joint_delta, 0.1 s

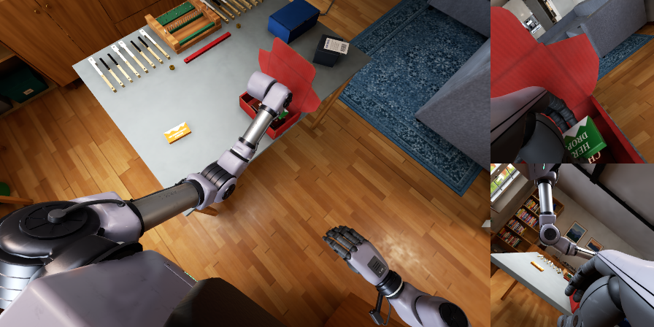R joints -29 72 125 145 -40 -96, 302 -215 922, 16 62 -77, 19 74 64, 26, tips 15 26 125, 22 67 125, 5 67 125, -13 68 121, -33 69 109. L joints 34 -10 75 -1 -74 -13, 659 158 873, 0 0 -100, -96 28 0, 41, tips 15 -19 124, 23 -75 125, 5 -75 125, -12 -43 55, -28 -40 51. Torso joints 598. Base. Camera 204 28 1523, 26 17 -95, 55 -84 0

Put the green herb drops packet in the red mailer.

R500500500501500499499t500500500i500500500m500500500r500500500l500500500 L507503441503552502485t500492499i500503499m500505499r500500500l500500500 B500500500
